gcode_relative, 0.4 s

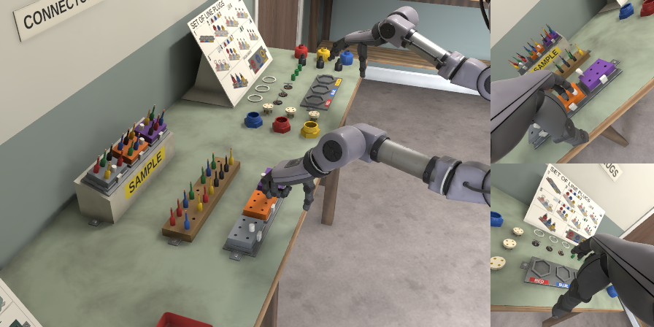R 515 -231 141, 23 0 -97, 97 -10 23, 96, tips 15 -12 123, 26 105 124, 5 106 125, -16 106 122, -40 102 103. L 374 358 53, 6 -1 -100, -100 -8 -6, 78, tips 15 -2 124, 25 -99 124, 5 -92 125, -11 -40 66, -27 -37 60. Base. Camera -78 1185 786, 47 -68 -56, -82 -57 0

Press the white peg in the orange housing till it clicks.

T2 G91 G1 X1.8 Y-0.2 Z-1.0 A0.0 B0.0 C0.0 S62.2
T2 M100 (index) -0.2 6.1 0.8
